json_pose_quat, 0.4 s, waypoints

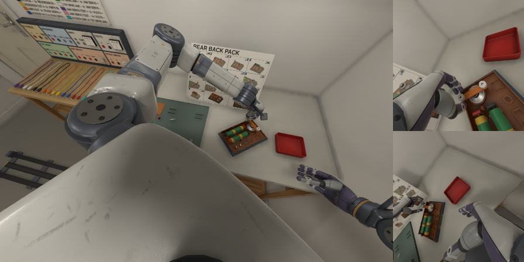R 443 -135 146, -18 89 -41, 79 -11 -60, 96, tips 15 -12 123, 21 106 124, 4 106 125, -13 107 122, -28 104 102. L 572 149 71, -1 0 -100, -97 26 0, 25, tips 15 -27 124, 24 -66 125, 6 -67 125, -10 -40 60, -22 -41 54. Base. Head 47 60. Camera 95 49 632, 33 36 -87, 74 -68 0
{"right": {"position": [0.443, -0.135, 0.146], "rotation": [0.515, -0.726, -0.422, -0.173], "gripper": 0.096, "thumb": [0.015, -0.012, 0.123], "index": [0.021, 0.106, 0.124], "middle": [0.004, 0.106, 0.125], "ring": [-0.013, 0.107, 0.122], "little": [-0.028, 0.104, 0.102]}, "left": {"position": [0.572, 0.149, 0.071], "rotation": [0.003, 0.610, -0.793, -0.001], "gripper": 0.025, "thumb": [0.015, -0.027, 0.124], "index": [0.024, -0.066, 0.125], "middle": [0.006, -0.067, 0.125], "ring": [-0.010, -0.040, 0.060], "little": [-0.022, -0.041, 0.054]}, "base": [0.000, 0.000, 0.000], "head": [0.826, 1.055]}

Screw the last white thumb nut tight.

{"left": {"position": [0.573, 0.148, 0.071], "rotation": [0.002, 0.854, -0.521, -0.002], "gripper": 0.024, "thumb": [0.015, -0.027, 0.125], "middle": [0.006, -0.067, 0.126], "ring": [-0.010, -0.041, 0.064], "little": [-0.021, -0.039, 0.059]}}
